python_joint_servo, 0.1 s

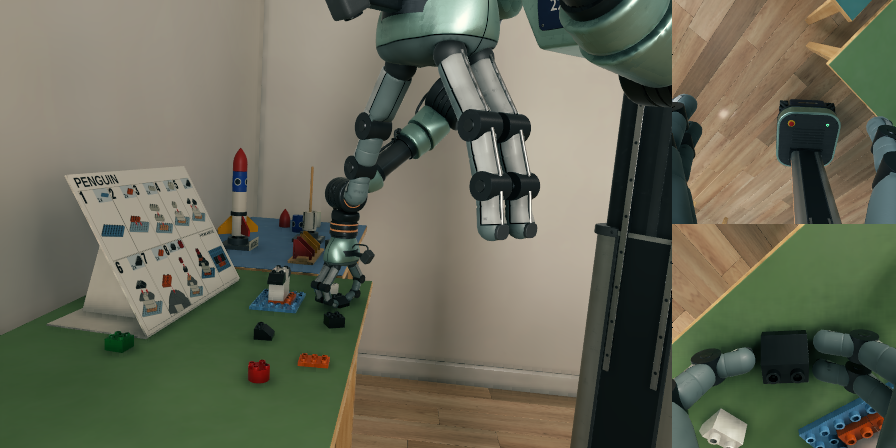R joints -31 39 82 43 -53 -22, 205 -487 3, 0 0 -100, 96 27 0, 40, tips 0 -29 130, 12 28 131, -12 28 130. L joints 39 -6 76 -6 -115 92, 593 189 315, 0 0 -100, 0 -100 0, 126, tips 0 75 145, 12 -74 147, -12 -74 147. Torso joints 863. Base. Camera 837 469 349, -53 -83 -15, -85 53 6
right.servo_j([-0.542, 0.688, 1.437, 0.748, -0.925, -0.378])
right.gripper.move(0.040)
right.move_thumb(0.000, -0.029, 0.130)
right.move_index(0.012, 0.028, 0.131)
right.move_middle(-0.012, 0.028, 0.130)
left.servo_j([0.678, -0.112, 1.327, -0.097, -2.007, 1.601])
left.gripper.move(0.126)
left.move_thumb(0.000, 0.075, 0.145)
left.move_index(0.012, -0.074, 0.147)
left.move_middle(-0.012, -0.074, 0.147)
torso.move(0.863)
base.move(0.000, 0.000, 0.000)

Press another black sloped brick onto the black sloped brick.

right.servo_j([-0.542, 0.687, 1.438, 0.747, -0.925, -0.377])
right.gripper.move(0.030)
right.move_thumb(0.000, -0.024, 0.130)
right.move_index(0.012, 0.023, 0.131)
right.move_middle(-0.012, 0.023, 0.130)
left.servo_j([0.679, -0.112, 1.326, -0.096, -2.007, 1.601])
